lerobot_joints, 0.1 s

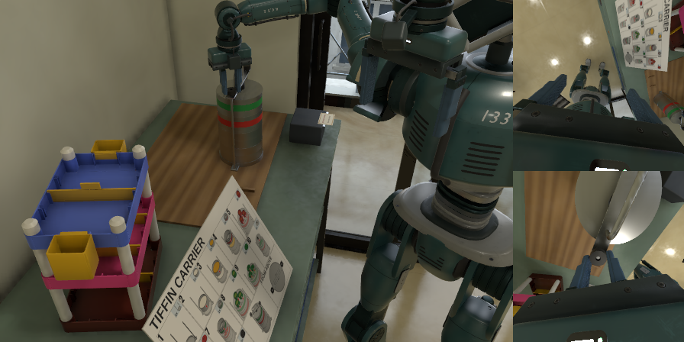R joints 66 130 -76 99 -76 83 -100, 127 -648 295, -1 0 -100, -94 35 1, 29. L joints 153 10 -111 77 -30 100 -120, 353 16 586, 0 0 -100, 0 -100 0, 110. Torso joints 500. Base. Camera 889 318 916, -53 -60 -60, -74 67 -1
{"right_j1.pos": 66.3, "right_j2.pos": 130.4, "right_j3.pos": -76.4, "right_j4.pos": 98.7, "right_j5.pos": -76.1, "right_j6.pos": 83.5, "right_j7.pos": -100.5, "right_grip.pos": 26, "left_j1.pos": 152.6, "left_j2.pos": 10.2, "left_j3.pos": -111.4, "left_j4.pos": 77.2, "left_j5.pos": -29.5, "left_j6.pos": 99.9, "left_j7.pos": -119.7, "left_grip.pos": 100, "t1.pos": 500.3, "forward.pos": 0.0, "left.pos": 0.0, "turn_left.pos": 0.0}

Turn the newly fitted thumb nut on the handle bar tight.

{"right_j1.pos": 63.8, "right_j2.pos": 131.2, "right_j3.pos": -76.1, "right_j4.pos": 98.8, "right_j5.pos": -74.6, "right_j6.pos": 81.6, "right_j7.pos": -70.2, "right_grip.pos": 23, "left_j1.pos": 152.7, "left_j2.pos": 10.2, "left_j3.pos": -111.3, "left_j4.pos": 77.3, "left_j5.pos": -29.4, "left_j6.pos": 99.9, "left_j7.pos": -119.7, "left_grip.pos": 100, "t1.pos": 499.7, "forward.pos": -0.2, "left.pos": -0.1, "turn_left.pos": 0.0}
